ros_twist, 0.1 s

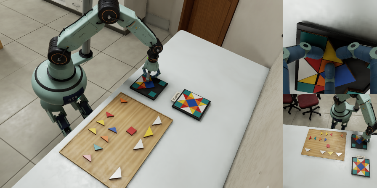R 277 410 21, -2 -3 -100, 100 -4 -2, 25, tips 0 -21 132, 18 10 132, -18 10 132. Base. Camera 987 -475 1036, -45 53 -72, 70 71 8

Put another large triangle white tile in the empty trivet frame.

twist: {linear: {x: 0.000, y: 0.000, z: 0.035}, angular: {x: 0.00, y: 0.00, z: 0.00}}
gripper: {position: 0.029}
thumb: {thumb_x: 0.000, thumb_y: -0.030, thumb_z: 0.000}
index: {index_x: 0.024, index_y: 0.014, index_z: 0.000}
middle: {middle_x: -0.028, middle_y: 0.013, middle_z: 0.000}
cmd_vel: {linear: {x: 0.000, y: 0.000}, angular: {z: 0.00}}
